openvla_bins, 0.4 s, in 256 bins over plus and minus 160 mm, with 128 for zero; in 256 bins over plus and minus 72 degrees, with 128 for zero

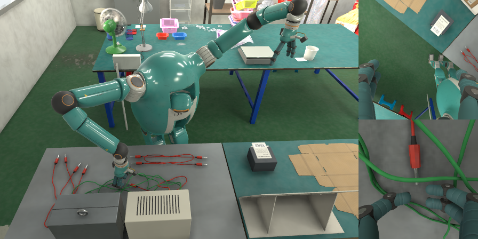R -282 310 1221, -10 74 67, -33 61 -72, 21, tips 0 -19 129, 12 19 131, -12 19 130. L 491 -294 1171, -2 76 65, -79 39 -47, 126, tips 0 75 145, 12 -74 147, -12 -74 147. Base. Camera 1052, 2 -76 -65

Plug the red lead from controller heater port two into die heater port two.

149 136 126 128 128 128 43 128 128 128 128 128 128 128 128 128 128 128 128 128 128 128 255 128 128 128 128 128 128 128 128 128 128 128 128
